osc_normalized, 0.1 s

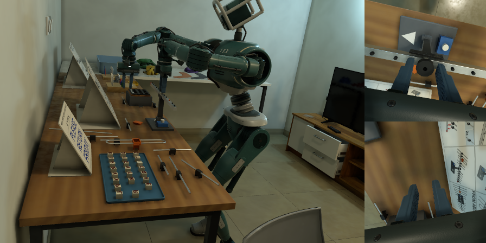R 539 -159 155, 0 -1 -100, 100 -1 0, 23. L 396 19 186, 0 -2 -100, 3 100 -2, 36. Base. Camera 797 1496 509, -32 -90 -30, -95 30 11

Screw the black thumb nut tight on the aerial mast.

[0.000, 0.000, 0.000, 0.000, 0.000, 0.000, 0.58, 0.000, 0.000, 0.000, -0.003, 0.010, 0.320, 0.35, 0.000, 0.000, 0.000]
